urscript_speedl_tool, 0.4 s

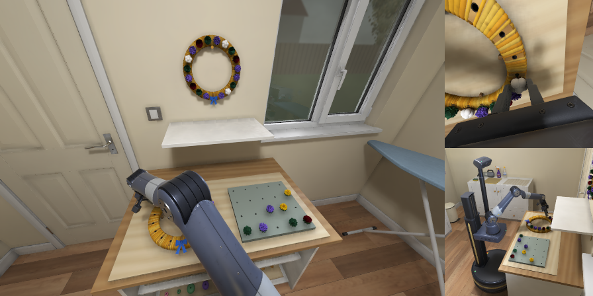R -331 608 513, -4 94 33, -99 0 -11, 35. Base. Head -10 30. Camera 691, 0 50 87, 100 0 0

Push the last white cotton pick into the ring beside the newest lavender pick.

speedl(in_tool([0.025, 0.000, 0.062, 0.00, 0.00, 0.00]), a=5)
rq_move(255)
set_base([0.000, 0.000, 0.000])
set_head([0.00, 0.00])
